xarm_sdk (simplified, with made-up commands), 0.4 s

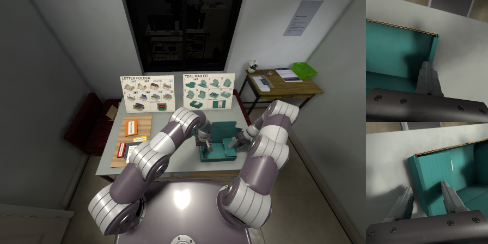R 403 -357 72, -12 42 -90, 2 91 42, 56. L 395 -142 78, -9 -2 -100, -4 100 -1, 0. Base. Camera 14 -4 871, 61 -2 -79, -4 -100 0
right.set_servo_cartesian([403.0, -356.6, 72.0, 155.1, -6.9, -178.2])
right.set_gripper_position(506)
left.set_servo_cartesian([394.9, -142.3, 78.4, -179.3, -5.1, -177.9])
left.set_gripper_position(0)
base.move(0.0, 0.0, 0.0)

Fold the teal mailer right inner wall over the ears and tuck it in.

right.set_servo_cartesian([402.5, -347.2, 72.6, 157.3, -7.0, -178.5])
right.set_gripper_position(507)
left.set_servo_cartesian([394.8, -142.0, 70.6, -179.1, -5.5, -178.0])
left.set_gripper_position(2)
